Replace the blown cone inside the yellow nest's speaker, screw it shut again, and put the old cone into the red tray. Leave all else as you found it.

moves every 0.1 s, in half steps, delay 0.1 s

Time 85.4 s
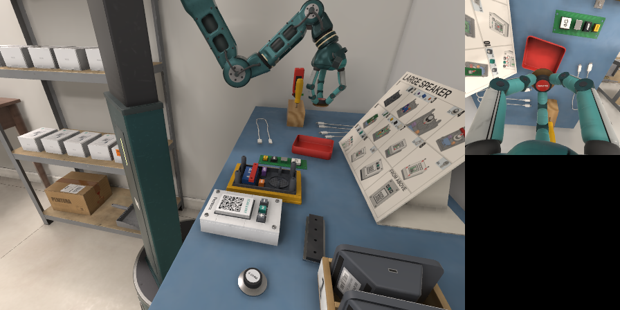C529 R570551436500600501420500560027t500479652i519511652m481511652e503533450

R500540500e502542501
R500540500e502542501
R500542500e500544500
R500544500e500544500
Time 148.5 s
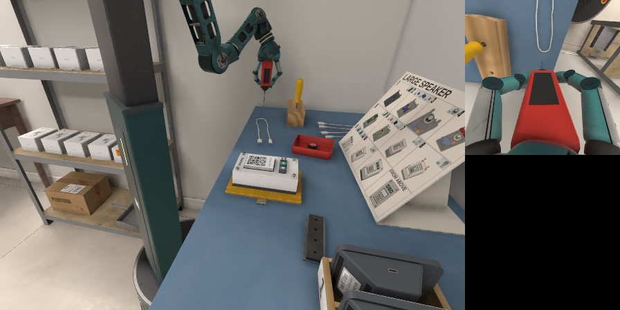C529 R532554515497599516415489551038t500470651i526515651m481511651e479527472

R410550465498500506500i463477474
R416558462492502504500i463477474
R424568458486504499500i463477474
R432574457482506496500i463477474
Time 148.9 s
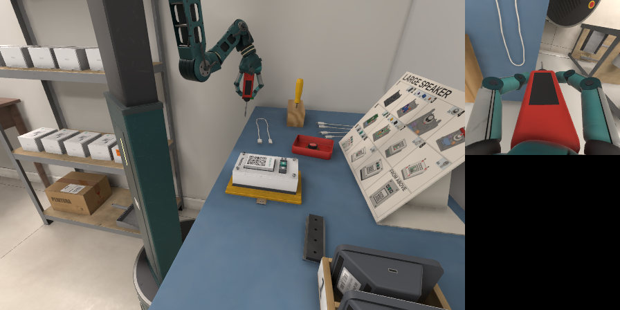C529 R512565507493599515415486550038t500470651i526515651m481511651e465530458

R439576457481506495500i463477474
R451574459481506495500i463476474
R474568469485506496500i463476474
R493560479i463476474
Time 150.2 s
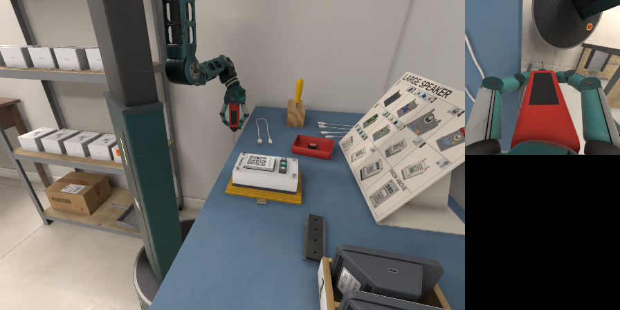C529 R500593495498600498418499557038t500470651i526515651m481511651e459530446

R512496497i464476474m535480473
R510498497i464476474
R510498497i464476474
R511498496i464476474
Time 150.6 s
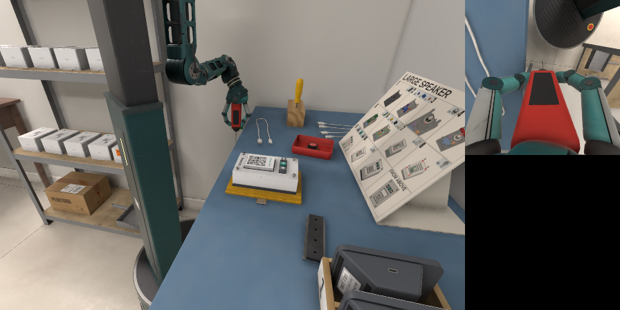C529 R503593494498600498418499557038t500470651i526515651m481511651e459530447

R511498496i464475474
R510498497500498497500i464475474
R512498497i464475474
R512498497500500500500i464475474
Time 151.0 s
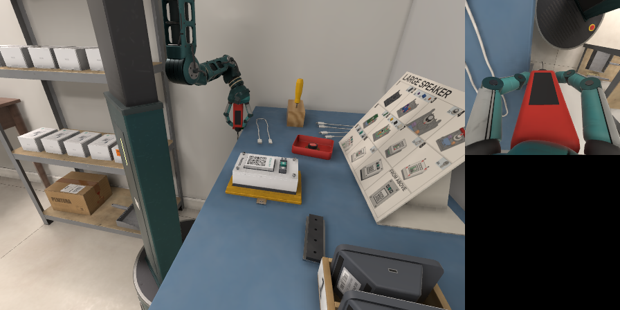C529 R505593494499600498417500556038t500470651i526515651m481511651e459530447

R512498497i464475474
R510498497i464475474
R512498497i463475474
R518498496i463475474
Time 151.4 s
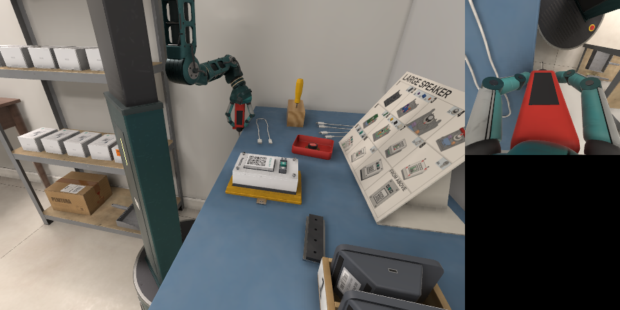C529 R506593493498600498417499556038t500471651i526515651m481511651e459530448

R503498500500500500500i463475474
R503498500500500497500i463475474
Ri462478475m535480472
hold
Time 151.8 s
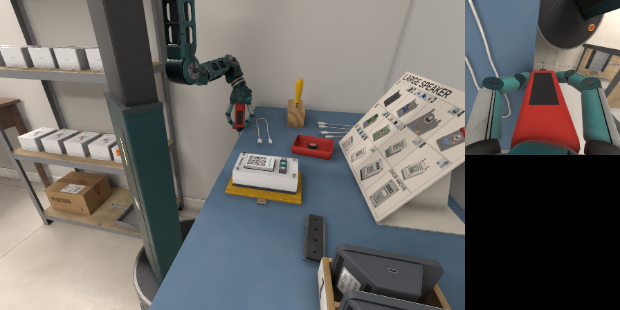C529 R506592493497600498417499556038t500471651i526515651m481511651e459530448

R503498500
hold
R503498500
R494494501
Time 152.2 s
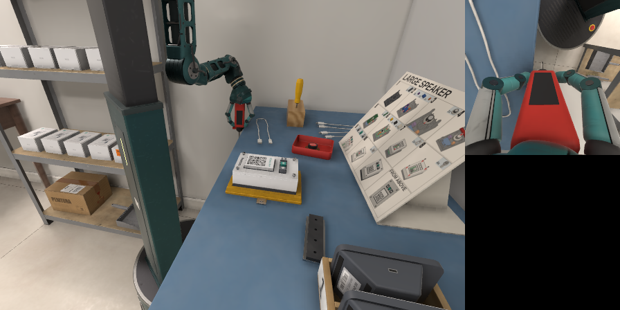C529 R506592493498600498418499557038t500471651i526515651m481511651e459530448

R482488504
R475464503
R480438497499502502500
R494430465499506514500
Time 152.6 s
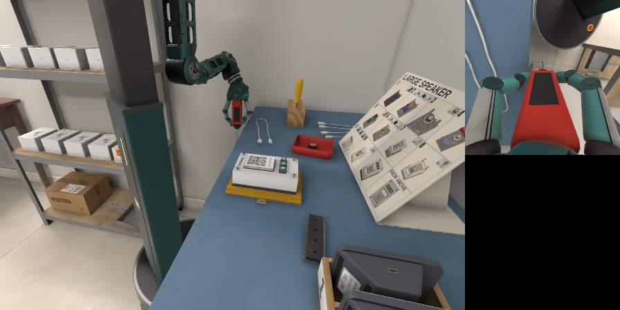C529 R503587494498600498418500557038t500471652i526515651m481511651e458530447

R513438429501510528500
R523450403504514534500
R523458393505514532500
R514460392506514525500
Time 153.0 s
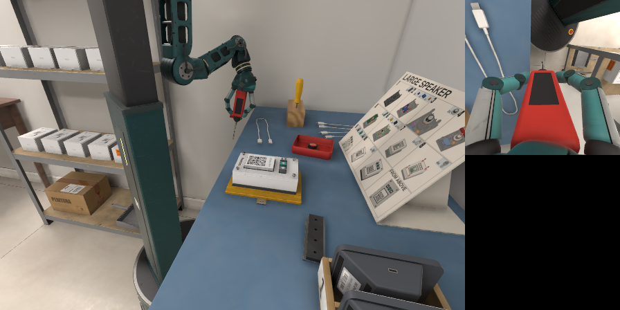C529 R505575478479598501424483563038t500471652i526515651m481511651e455530447

R507460391506514518500
R501460392504516508500
R499458392500518503500
R499454392497524495500
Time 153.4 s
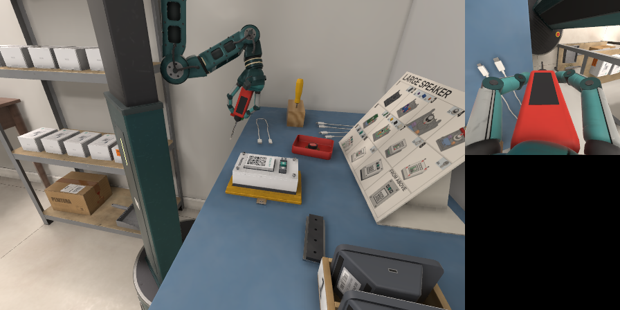C529 R506567455469595509434472570038t500471652i526515651m481511651e451530451

R502450394491528488500
R508448397487530484500
R512448397485532483500
R516448398485534483500
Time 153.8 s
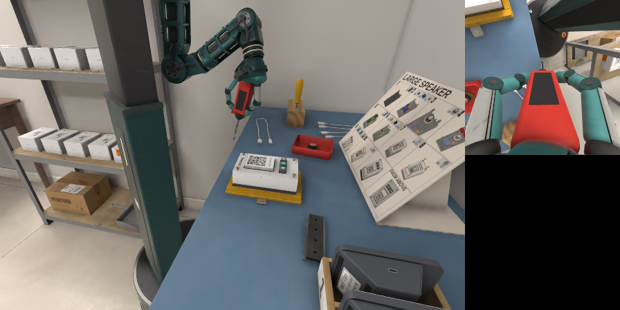C529 R506556433479597510449480583038t500471652i526515651m481511651e453530456

R518448400484536485500
R512446400486536486500
R504444401487534487500
R495450409487530490500
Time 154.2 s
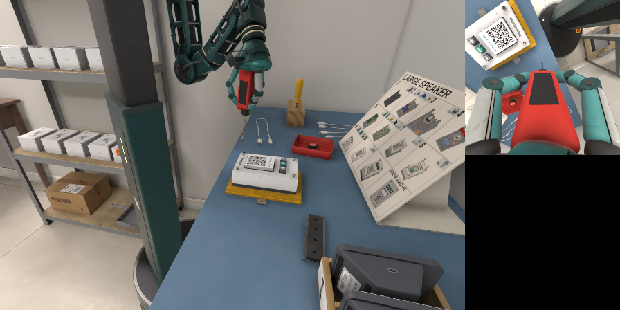C529 R509547415491599506468491594038t500471652i526515651m481511651e464530453

R491464421489526491500
R493496451494518495500
R498522480
R501524498i463478475m535479472
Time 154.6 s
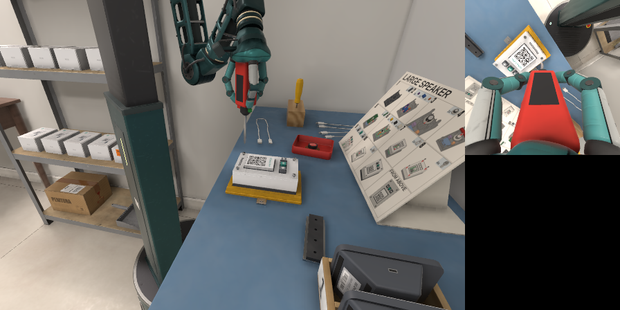C529 R508542398498600501486499599038t500471652i526515651m481511651e471529446

R500508503497500500500
R502498501
Ri463477475m535478472
Ri463477475m535478472
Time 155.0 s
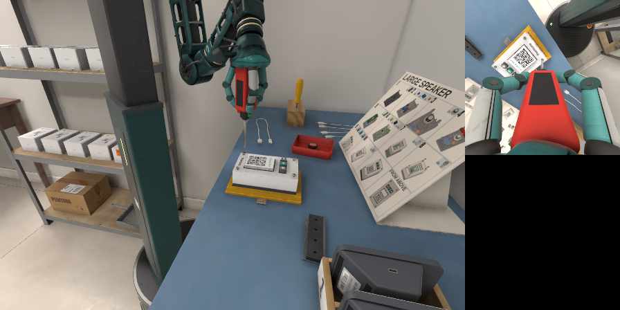C529 R508544398497600500486500599038t500471652i526515651m482511651e469530448

Ri463477475m535478472
Ri463477475m535478472
Ri463477475m534478472
R499500502i463477475m534478472
R496510502i463477475m534478472
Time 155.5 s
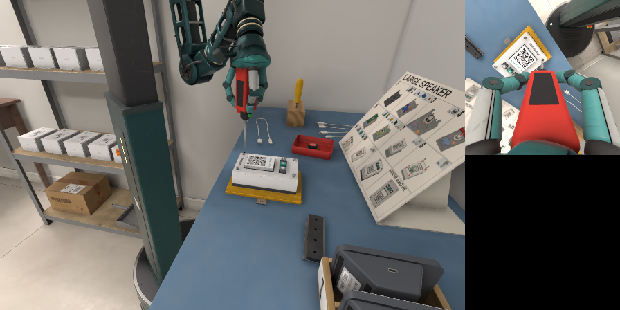C529 R508544398497600500486500599038t500471652i526515651m482511651e469530448

R495522503i463477475m534478472
R495526503i463477475m534478472
R499524502i463477475m534478472
R500526500i463477475m534478472
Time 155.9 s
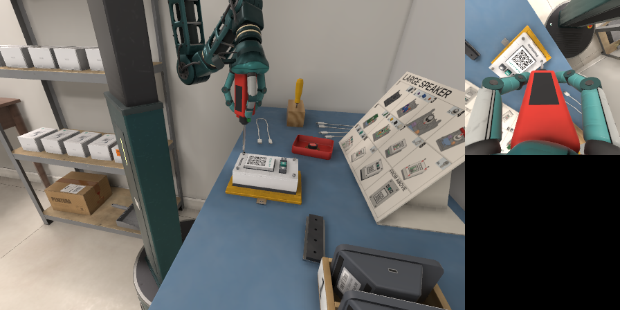C529 R507548399497600500486500599038t500471652i526515651m482511651e466530450

R499532502i463477475m534478472
R499526502
R500520500
R501516498
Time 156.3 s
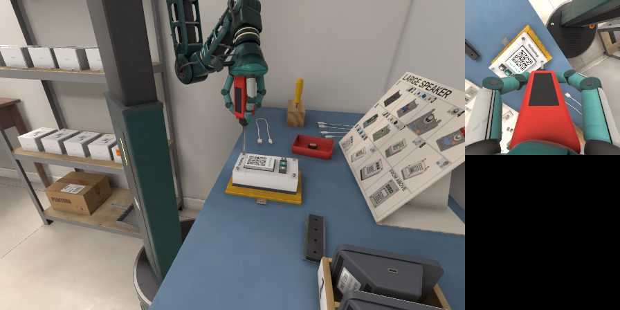C529 R507548399499600499486501599037t500471651i526515651m482511651e466530451

R501514498
hold
R499512502
hold
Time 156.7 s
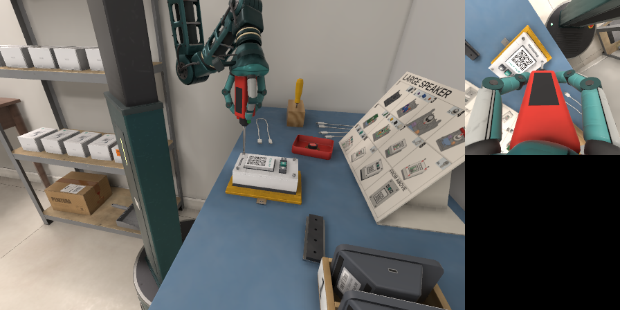C529 R507548399498600499486500599037t500471651i526515651m482511651e466530451

hold
R500512500
hold
R497512500
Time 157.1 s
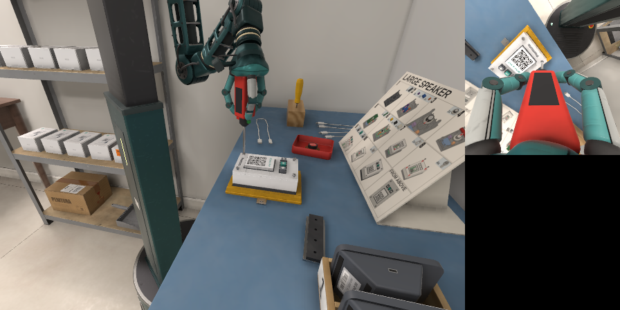C529 R507549399498600499486500599037t500471651i526515651m482511651e466530451

hold
R500512500
R500514500
hold
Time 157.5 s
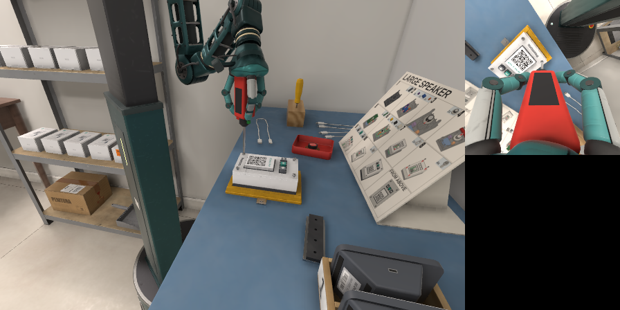C529 R507549399498600499486500599037t500471651i526515651m482511651e466530451

hold
hold
hold
hold
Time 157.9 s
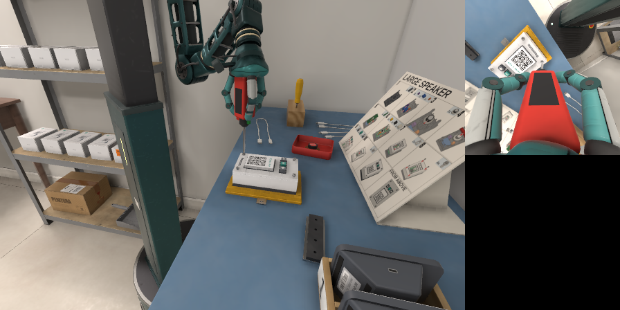C529 R507549399498600499486500599037t500471651i526515651m482511651e466530451

R499514502
hold
hold
hold
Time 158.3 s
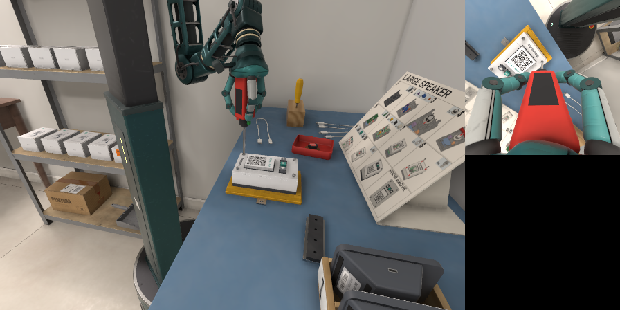C529 R507549399498600499485501599037t500471651i526515651m482511651e465530451

R497514500
hold
hold
hold
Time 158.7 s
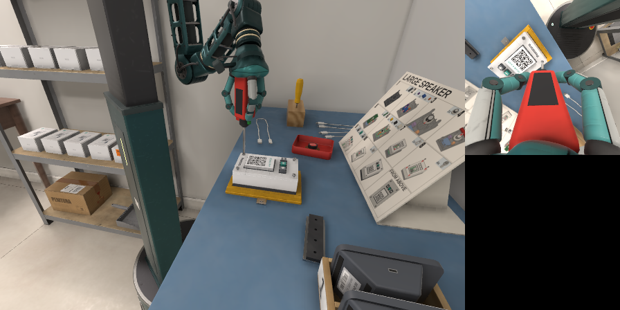C529 R507549399498600499484501599037t500471651i526515651m482511651e465530451

R498504499503498500500
R500496500502488501500
R500492500500478500500
R500488500500472500500
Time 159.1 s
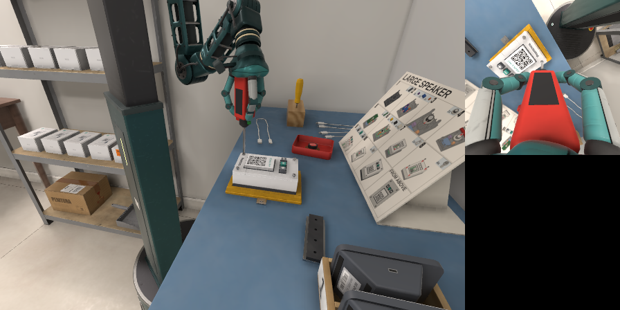C529 R507549399498600500479500598037t500471651i526515651m482511651e465530451

R499484502500480500500
R497480498500496500500
R494476472501518498500
R489478446501538498500
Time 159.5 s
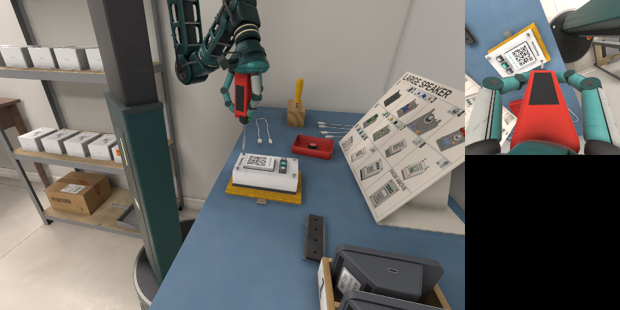C529 R507546399498600499467500594037t500471651i526515651m482511651e465530451

R484486424500552500500
R482494417499556502500
R485502432499546502500
R491510457499530502500
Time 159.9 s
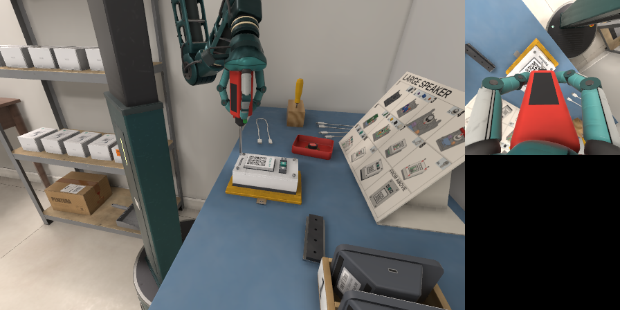C529 R504543384498600501500499600037t500471651i526515651m482511651e473529440

R494508482499514502500
hold
R499498502498502499500
hold
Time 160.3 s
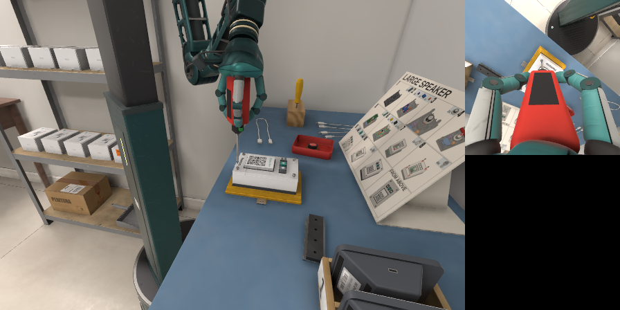C529 R502545378498600501514499599037t500471651i526515651m482511651e475528437

R500498500500500500500
hold
hold
R500506500
